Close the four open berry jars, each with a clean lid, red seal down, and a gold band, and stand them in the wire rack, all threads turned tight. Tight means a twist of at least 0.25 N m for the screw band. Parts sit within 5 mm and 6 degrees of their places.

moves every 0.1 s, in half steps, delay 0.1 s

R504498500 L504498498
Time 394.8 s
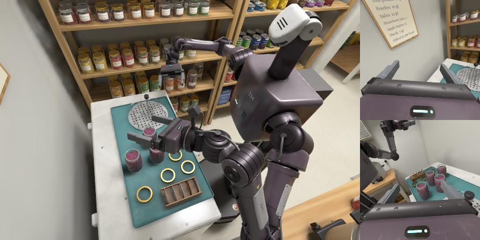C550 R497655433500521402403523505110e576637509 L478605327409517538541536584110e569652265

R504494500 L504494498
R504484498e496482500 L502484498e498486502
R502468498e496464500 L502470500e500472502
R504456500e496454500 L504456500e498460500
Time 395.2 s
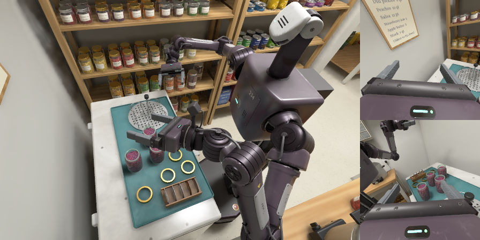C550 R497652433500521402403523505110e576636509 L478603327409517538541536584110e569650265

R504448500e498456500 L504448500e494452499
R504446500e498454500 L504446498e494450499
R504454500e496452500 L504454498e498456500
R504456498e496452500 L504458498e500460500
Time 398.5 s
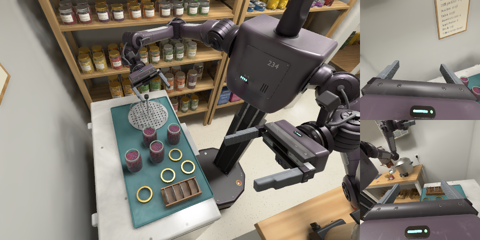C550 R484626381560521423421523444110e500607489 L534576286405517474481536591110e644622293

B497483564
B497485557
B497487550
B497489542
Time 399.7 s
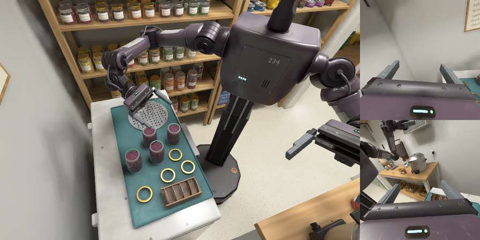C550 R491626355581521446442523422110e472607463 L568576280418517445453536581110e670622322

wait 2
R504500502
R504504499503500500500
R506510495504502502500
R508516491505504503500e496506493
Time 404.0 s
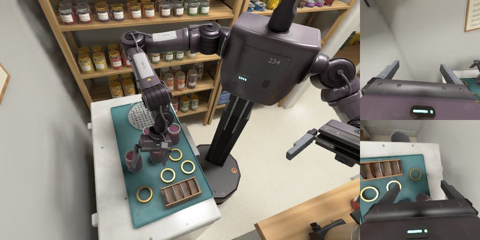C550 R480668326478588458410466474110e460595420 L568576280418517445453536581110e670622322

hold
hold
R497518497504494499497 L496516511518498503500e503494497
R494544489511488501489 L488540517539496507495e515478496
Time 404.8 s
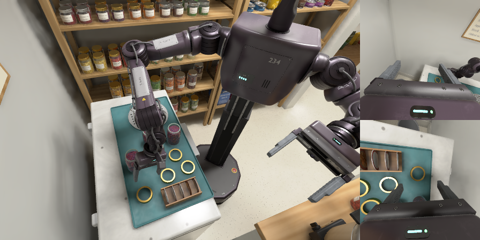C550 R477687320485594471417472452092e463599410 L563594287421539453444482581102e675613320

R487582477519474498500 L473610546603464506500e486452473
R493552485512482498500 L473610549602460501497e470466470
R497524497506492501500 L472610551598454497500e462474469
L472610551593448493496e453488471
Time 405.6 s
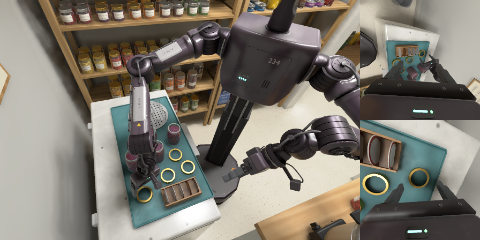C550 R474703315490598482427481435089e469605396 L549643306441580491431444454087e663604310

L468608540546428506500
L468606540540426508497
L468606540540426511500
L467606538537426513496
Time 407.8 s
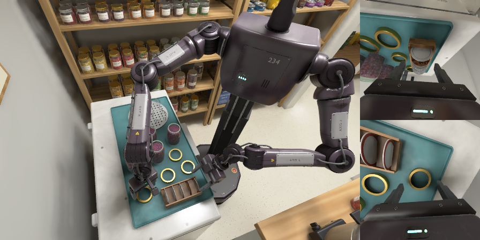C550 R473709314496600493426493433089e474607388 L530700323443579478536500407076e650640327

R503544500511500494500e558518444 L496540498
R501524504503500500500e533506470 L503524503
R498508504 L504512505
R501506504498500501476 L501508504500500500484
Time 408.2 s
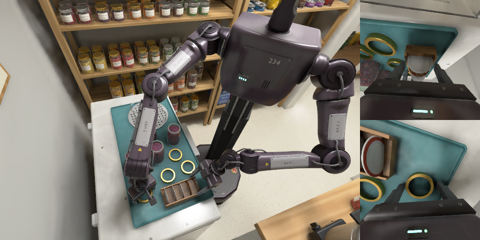C550 R473718313500600500426500433089e485611377 L529708322443579478536500407076e647641328

hold
hold
hold
R503498503
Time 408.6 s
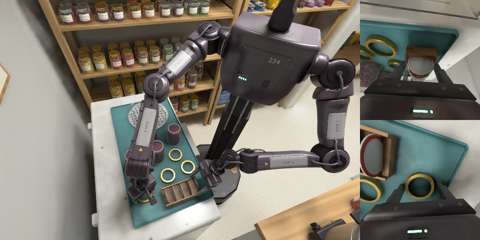C550 R473719313500600500426500433076e485612377 L529709323443579478536500407069e647641328

hold
R501494504 L501498502
R501476504 L501484502500500500494
R501452502 L501462502
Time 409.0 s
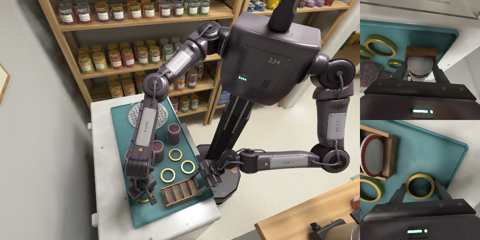C550 R473718313500600500426500433073e485612377 L529708323443579478536500407066e647641328

R503420503 L503428500e501488486
R504390505 L503402500e499486483
R503376503 L501392502e490490488
R503374503e481426505 L501394502e480496491
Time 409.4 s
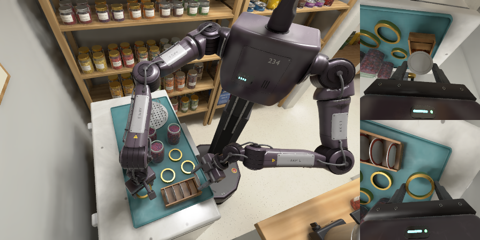C550 R473699313500600499426499433073e477603382 L529691322443579478536500407066e648639326

R503376503e489410499 L500418500e475498492
R503384503e497406497 L503448500e482498494
R503410500e506426495 L501474502e486500496
R503440503e509452492
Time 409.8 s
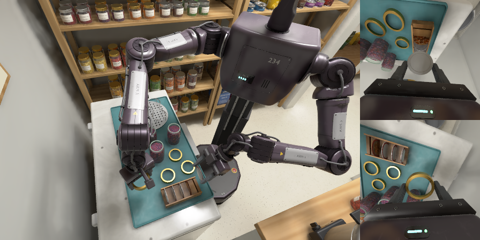C550 R473673313500600499426499433073e473584385 L529676322443579478536500407066e645638325

R503470503e508476494
hold
hold
hold
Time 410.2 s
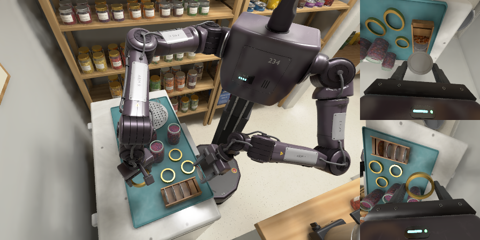C550 R473668314500600500426500433073e473577385 L529676322443579478536500407066e644639325

R504498502500500500500
hold
L504498502
hold
L504498502
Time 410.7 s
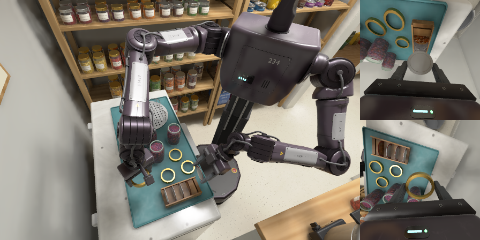C550 R473668313500600500426500433073e473577385 L529676322443579478536500407066e644639325

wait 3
B500500497
B500501489
B501503478
B501504466
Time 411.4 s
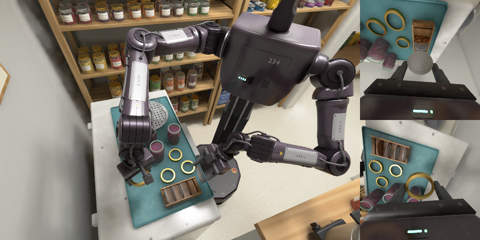C550 R472668315500600500425500434073e473577387 L528676323442579479535500406066e643639324

B502505455
B502506446
B502507439
B502508433
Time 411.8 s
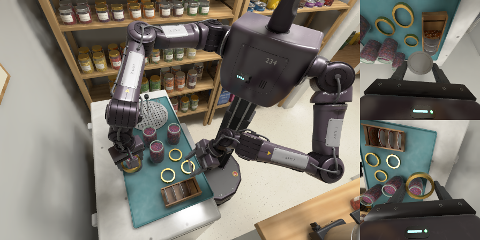C550 R461668330500600500417500445073e471577401 L518676331440579487522500402066e632639316

B503508428
B503508425
B503509424
B502509425
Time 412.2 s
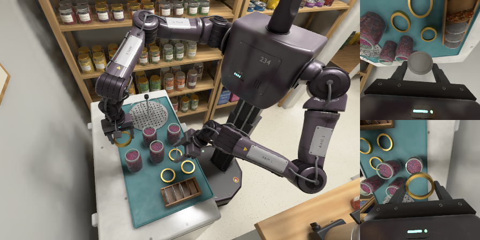C550 R447668358500600500407500464073e473577425 L503676347439579500500500400066e611639308

B502508428
B502507433
R504498501 B502507440
B502506448
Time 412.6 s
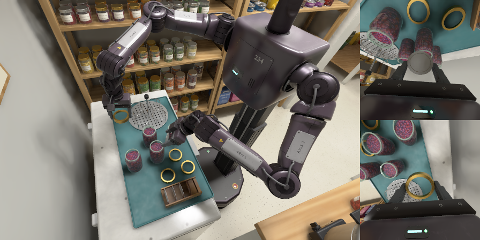C550 R440668390500600500401500486073e480577449 L492676366440579513478500402066e589639304

B502505456
B501504466
B501503478
B500501490
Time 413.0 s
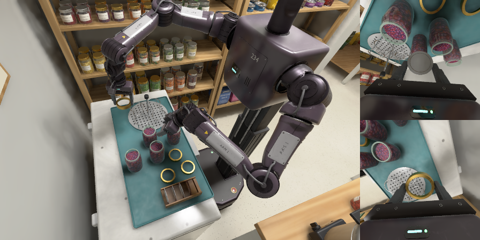C550 R439668410500600500400500500073e487577463 L487676378443579522465500406066e575639304

hold
hold
hold
hold
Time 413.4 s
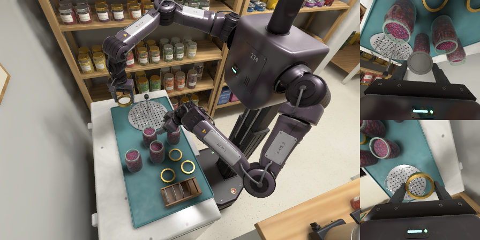C550 R440668412500600500400500501073e488577464 L487676380443579523463500407066e573639304

R512504489497492510500 L505500495491512505500
R524508475493482521500 L510500489481528510500
R542514455489466537500 L517502480468548516500
R559520437485454548500 L522504475457564520500
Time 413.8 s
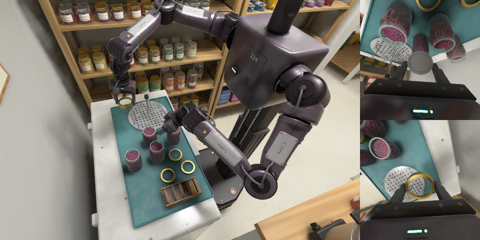C550 R441669409492600497400492495073e489577468 L488676379443579523454492412066e573637301

R572522427486448547500 L522504469450572524500
R577524424491446537500 L522504469446576525500
R577526426498448528500 L520506468446576527500
R572524431504452519500 L518508468446576527500
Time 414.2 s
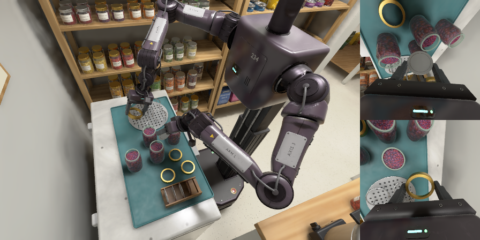C550 R456674394465591479417459461073e491580476 L492677373442577525422455456066e577627291

R555518449505464511500 L520506468446574527500
R538512471503478504500 L522506469446574527500e522456469
R520504489502490502500 L522506471446574529500
L522504473444574529500
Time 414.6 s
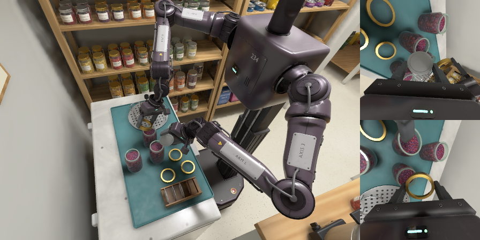C550 R468679383463588472436453439073e489581469 L496679365441576527428435525066e582618284

L522506473444574529500
L520506470443574531500
L520506470443574531500
R502498500 L522504471443572531500
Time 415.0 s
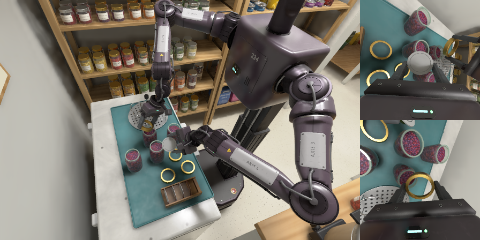C550 R469679382462588472437453438073e489581469 L501681359439574529473447580066e589611279

L522506471445570531500
L520506472448566529500
L515504480459552523500
L510502489472534514500
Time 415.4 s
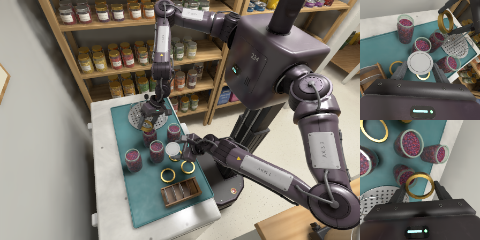C550 R469679382462588472437453438073e489581469 L505682352438572531530485594066e596606276

L504500497487516506500
L502498500
hold
hold
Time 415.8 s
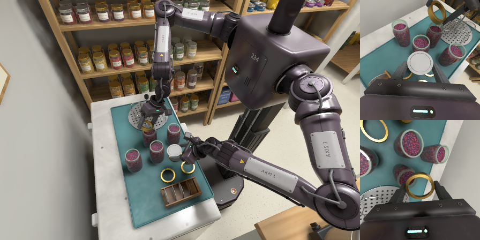C550 R468679382462588472437453438073e489581468 L506682350438572531545499589066e598604276

hold
hold
R501498504 L502500502
hold
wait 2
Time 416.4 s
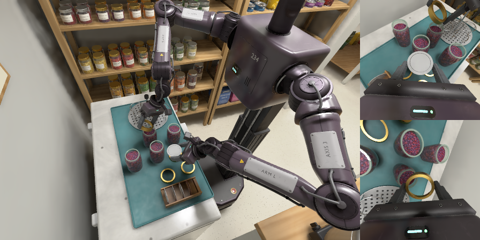C550 R468679383462588472437453439073e489581469 L506682350438572531545499589066e598605276

L478500513499502504500
L452504528501502506500e446520511
L421508544505500511500e420530522
R500500502 L404512552506500513500
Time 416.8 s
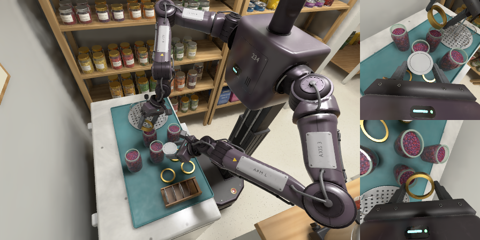C550 R469679382462588472437453438073e489582469 L499683354436570533545500589066e592607277

L426522541505500511500
L461532523
L488528511
L502520502500500502500
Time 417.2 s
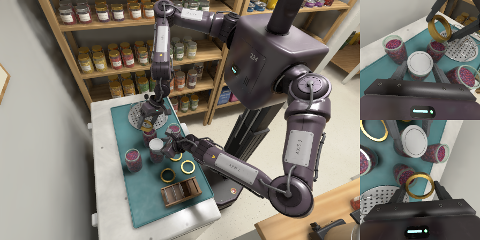C550 R468679383463588472436453439073e489582469 L484689362432565534545500589066e579614283

L506514499
L504508501
L500504502
L500502502500500500522
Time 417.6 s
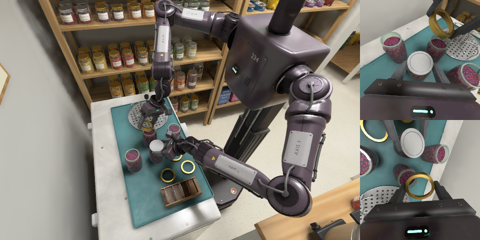C550 R469679382462588472437453439073e489582469 L485692361432565534545500589066e578616284

hold
hold
hold
hold
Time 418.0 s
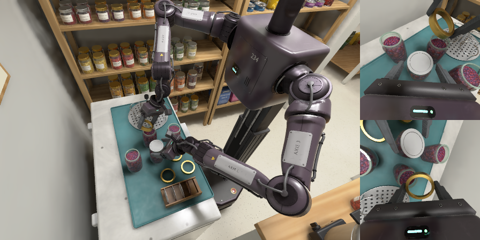C550 R468679383462588472437453439073e489582469 L484692362432565534545500589088e578616284

hold
R504498499 L502500502502500502500
R512500489503496494500 L497512506508500513500
R522504475508492489500e492494455 L491524507514500528500
R539510451515488482500 L487532506519500539500
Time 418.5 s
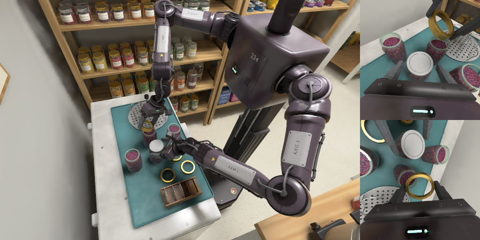C550 R469679382464589472437455437073e489582468 L484693362429561536545500589088e579618285

R553512432522484475500 L487536504520500543500
R556514429526484473500 L496530503514500530500
R551516438526484475500 L502520502
R535518462519488482500 L502512500
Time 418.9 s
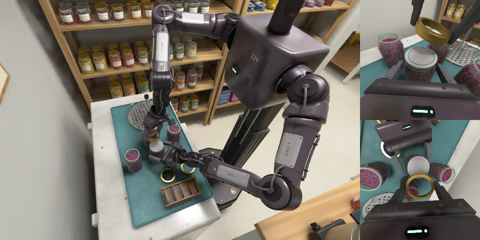C550 R479682368483597483438476425073e488581447 L481701363417535542545500589088e581630291

R518518486510492489500 L504508503500500500460
L501502504500500500460
R501502504 L501500506500500500460
R499498504500500500500
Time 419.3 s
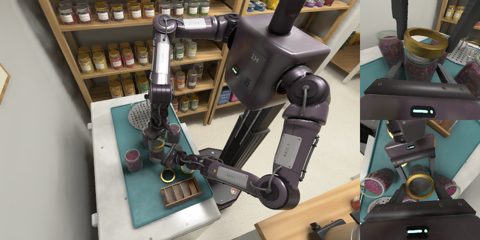C550 R484685363493599492442489420073e489584435 L481703363416534543545500589088e581631292

hold
R502498500 L502498502500500500460
L502498502498500500490
L502498502498500500490
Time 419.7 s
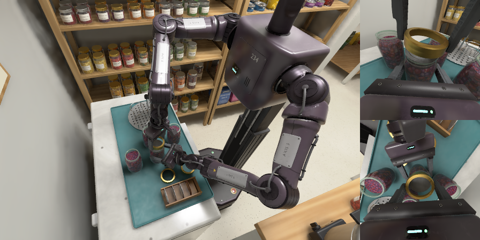C550 R484686363494599492442490419073e489584435 L481703363416534542545500589075e581631292

L502498502500500502490
hold
L502498502498500500500
hold
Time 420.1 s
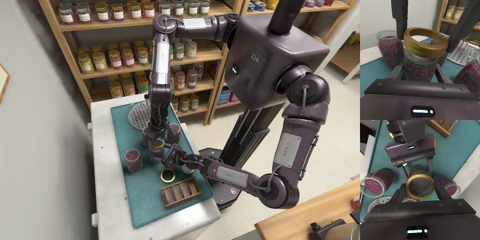C550 R484685363493599492442490420073e490584435 L481703363416534542545500589075e581631292

hold
hold
R499506504
R499514504
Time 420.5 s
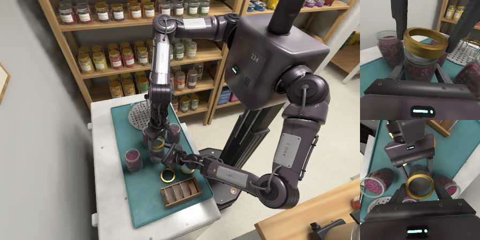C550 R484686363493599492442490420073e489584435 L481703363416534542545500589075e581631292

R502516502
R502512502
R500508500502500500500
R500504500502500498500
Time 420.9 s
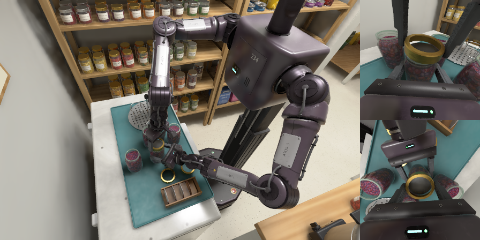C550 R483689363493599492442490420073e490585435 L481703363416534542545500589075e581631292

R500500500505500495500
R500500500507500495500
R500502502509500493500
R502504502509500493500
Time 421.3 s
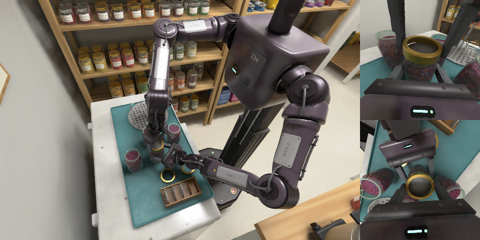C550 R483690362497600497441495419073e491586431 L481703363416534542545500589075e581631292

R501504504
R503504504
R503504504500500500500
R501504506
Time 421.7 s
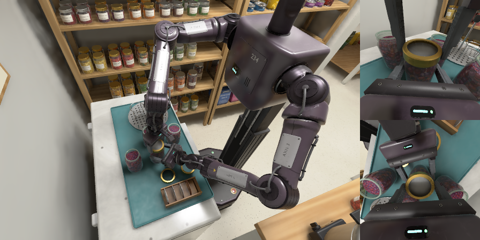C550 R483691362500600500441499419073e492587428 L481703363416534542545500589075e581631292

hold
hold
R501506504500548498500
R501506504500596500500
R501506504500612500500
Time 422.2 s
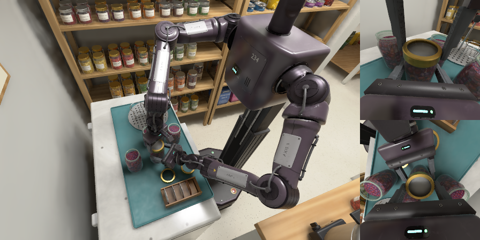C550 R483691362500600500430500428073e492588429 L481703363416534542545500589075e581631292

R501506504500612500500
R501506504500612500500
R501506504500612500500
R501506504500614500500e504522503
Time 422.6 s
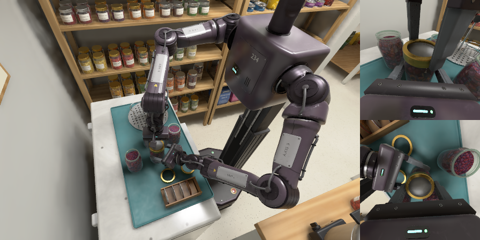C550 R484691362500600500400500504073e491595430 L481703363416534542545500589075e581631292

R501506504500614500500e503510496
R501506504500612500500e502506498
R502506502500612500500e503508496
R500506502500612500500e503504494
